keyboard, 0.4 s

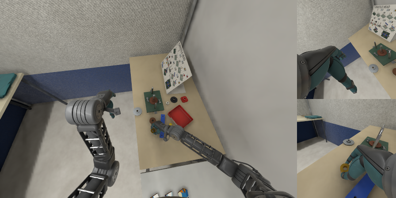R 37 814 137, -43 88 -23, -47 0 88, 17, tips 15 23 124, 15 66 125, 7 45 63, -10 43 56. L -182 468 203, 0 100 0, 15 0 -99, 96, tips 15 12 123, 21 -106 124, 4 -106 125, -13 -107 122. Base. Head -9 63. Camera 847, 0 89 46, 100 0 0

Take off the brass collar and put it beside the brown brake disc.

R> f6 s1 x15
